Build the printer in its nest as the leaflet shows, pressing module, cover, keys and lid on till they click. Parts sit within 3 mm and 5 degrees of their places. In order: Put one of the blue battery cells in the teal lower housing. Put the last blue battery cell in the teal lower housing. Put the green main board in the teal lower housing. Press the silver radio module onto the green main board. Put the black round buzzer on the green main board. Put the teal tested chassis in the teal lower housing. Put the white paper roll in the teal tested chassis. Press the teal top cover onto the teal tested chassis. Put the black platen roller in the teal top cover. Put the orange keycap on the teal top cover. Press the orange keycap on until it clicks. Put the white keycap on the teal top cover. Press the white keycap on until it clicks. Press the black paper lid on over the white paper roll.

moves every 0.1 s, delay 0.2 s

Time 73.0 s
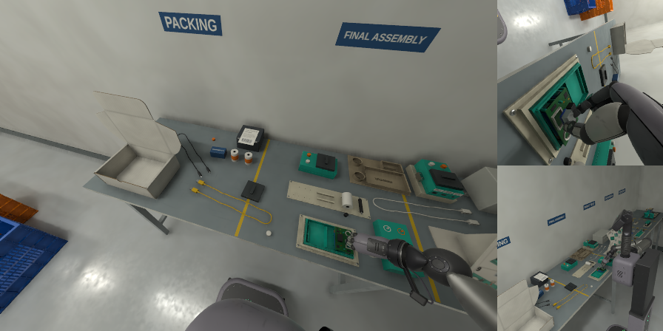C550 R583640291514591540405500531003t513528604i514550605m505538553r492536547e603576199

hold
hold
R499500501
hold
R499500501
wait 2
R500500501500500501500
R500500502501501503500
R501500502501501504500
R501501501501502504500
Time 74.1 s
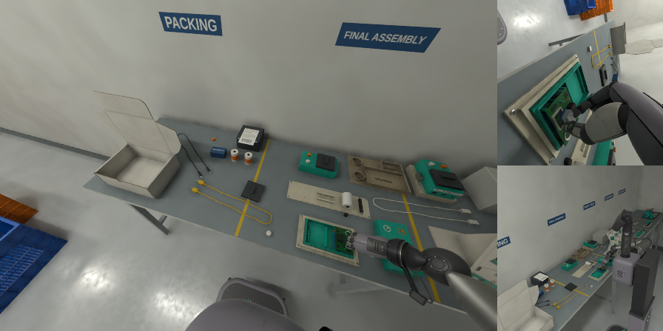C550 R583640292512591541405499531003t513528604i514550605m505538553r492536547e603576200

R500501501501501503500
R499501501
R499502501
R499504500
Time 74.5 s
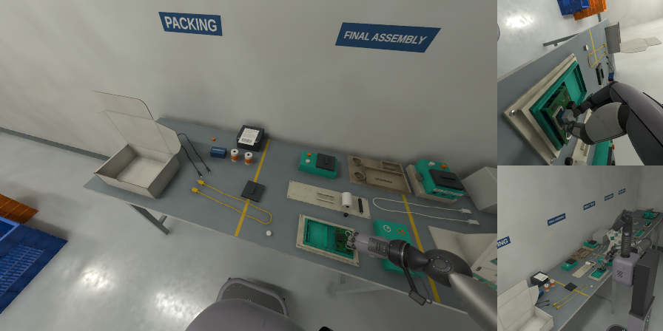C550 R584640292509591541406495533003t513528604i514550605m505538553r492536547e603576200

R499506500t506528487
R499506500
R499506500
R499506500
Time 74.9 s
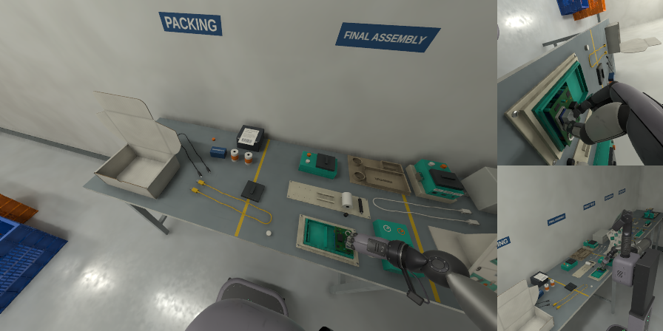C550 R584642292509590542406495533003t515528604i514549605m505538553r492536547e604576200

R499508500
R500508501
R500508501
R500507501
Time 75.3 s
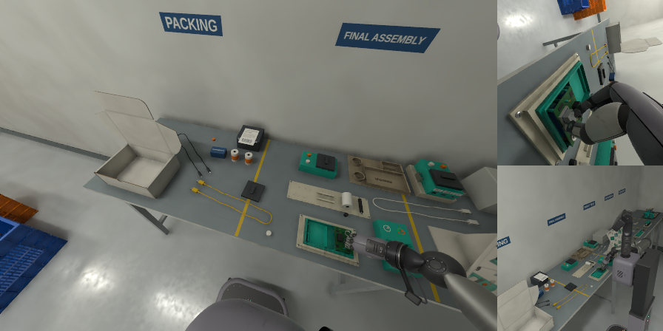C550 R584643292509590542406495533003t514528604i514550605m505538553r492536547e604576201

R500503501
R500499501
hold
hold
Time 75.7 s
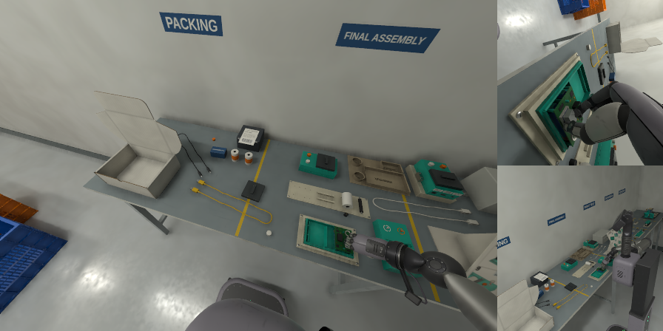C550 R584643292509590542406495533003t514529604i514550605m505538553r492536547e604576201

hold
R499500501
hold
hold
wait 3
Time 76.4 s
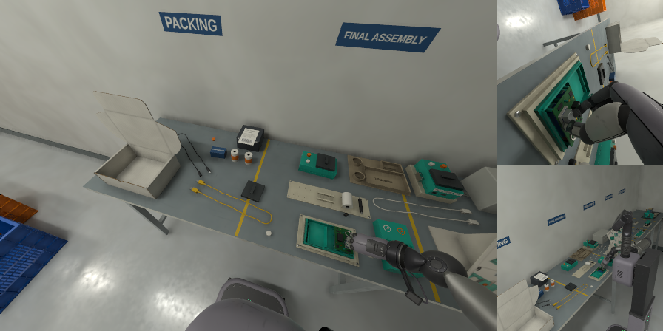C550 R584643292509590542406495533003t514528604i514550606m505538553r492536547e604576201

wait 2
Rt504526488i504474487
Rt502513496i502487496
Rt500499500i500501500
Rt500498500i500501500
R499500501t500497500i499502500
Rt500497500i499503500
hold
Rm500500502r500499502
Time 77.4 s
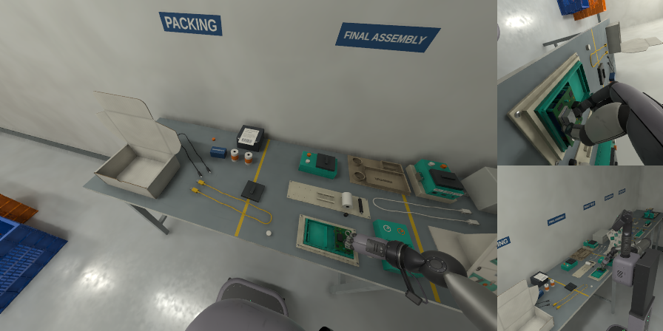C550 R584643292509590542406495533008t514525604i514553606m505538553r492536547e604576200

Rm500499503r500499504
R500493500t499500500m500497504r500498505
R500483501m500498504r500499504
R504479511500501499500t499500500i500500499m500499503r500500503
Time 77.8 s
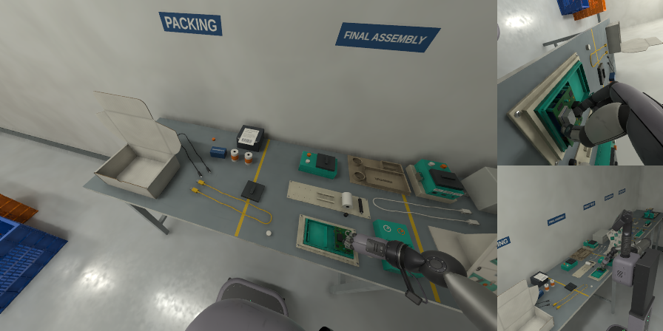C550 R584642292509590542406495533009t514524604i513555606m506537556r492534551e604576200

R510483528499502498500r500500502
R516492544499503498500m500500502r500500502
R519499555499503498500i499501500
R520503555499504497500m500500502
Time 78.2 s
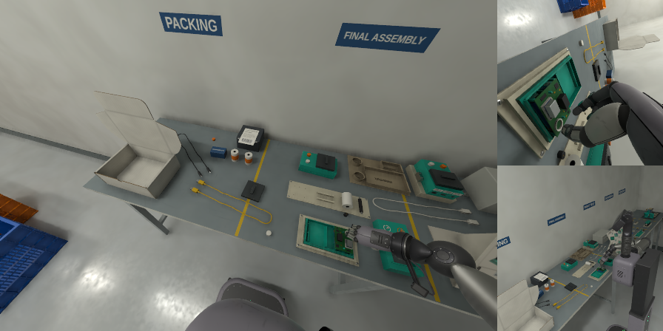C550 R587637300511591541406496535009t513524604i513555605m506536559r492534554e606576206

R518504550499504497500m500500502
R513506537
R507510522m500501501
R503511510500501499500
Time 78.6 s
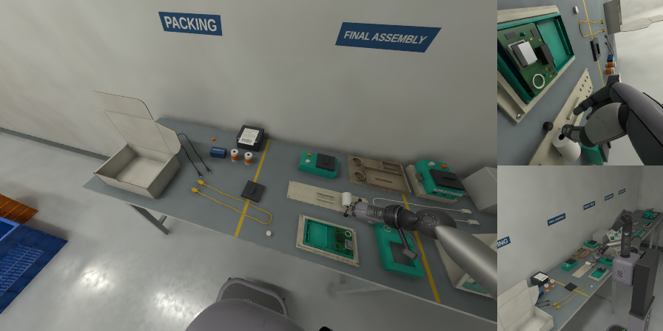C550 R594638317515591539408499538009t513524604i513556605m506535561r492534555e610575224

Rm500501501
hold
hold
hold
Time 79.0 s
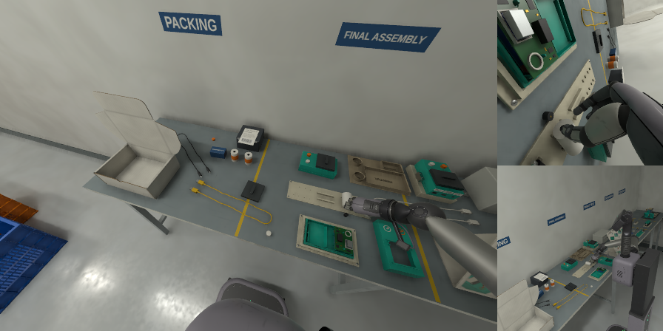C550 R595641320516591539408500539010t513524604i512556605m506536562r492534555e610575227

hold
hold
hold
R499499499
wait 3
R499508500t499497500i500503500
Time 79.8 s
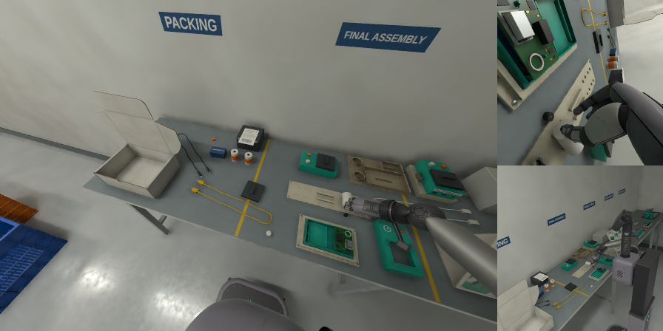C550 R595641320516591539408500539010t513524604i512556605m506536562r492534555e610575227

R499516500
R498521500i500502500
R498520500t500499500
R499517500500500499500
R499513500
